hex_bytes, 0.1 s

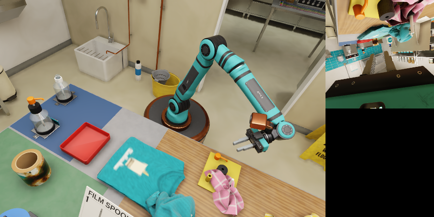R 423 756 525, -92 30 -24, 25 0 -97, 26. Base. Camera 917, 7 71 70, 100 -9 0

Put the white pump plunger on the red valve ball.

84D8EB7E48217E480EC3B800800800
